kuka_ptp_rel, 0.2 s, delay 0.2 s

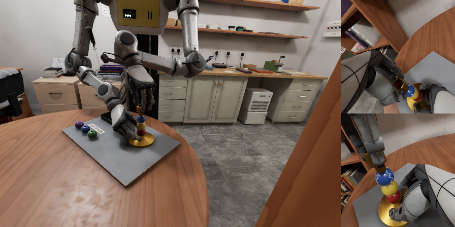R joints 12 17 -56 83 -17 -24 106, 539 46 43, 9 74 -66, 99 -14 -2, 27, tips 14 21 134, 16 81 136, 7 47 80, -11 44 71. L joints 30 13 -60 102 -4 -115 104, 538 53 163, 0 0 -100, -73 -68 0, 24, tips 15 -30 134, 27 -71 136, 6 -69 135, -11 -47 60. Torso joints 856. Base. Camera 1071 120 392, -90 8 -43, 5 100 6

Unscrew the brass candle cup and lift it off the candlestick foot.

R: PTP_REL {A1 -0.01, A2 -0.08, A3 0.03, A4 -0.13, A5 -0.06, A6 0.06, A7 -0.01}
R: GRIP(33.4)
L: PTP_REL {A1 0.58, A2 5.15, A3 -2.69, A4 4.28, A5 2.08, A6 7.70, A7 -7.30}
L: GRIP(32.6)
L: SET_thumb({thumb_x -1.0, thumb_y 3.8, thumb_z -0.1})
L: SET_index({index_x 0.3, index_y -6.0, index_z 0.4})
L: SET_middle({middle_x -0.1, middle_y -5.9, middle_z 0.5})
L: SET_ring({ring_x 0.0, ring_y 0.4, ring_z 1.6})
